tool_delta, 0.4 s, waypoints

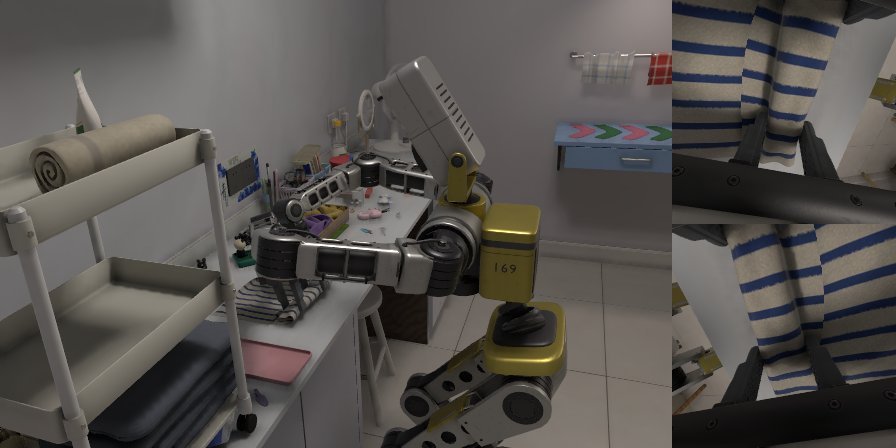R -95 706 1336, 25 96 -13, -87 28 40, 46. L -142 704 1234, 26 96 -12, 87 -28 -41, 35. Base. Camera 1492, -2 37 93, 100 6 0

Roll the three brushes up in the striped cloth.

R502499493523500501491 L501500493477501500491 B500500500
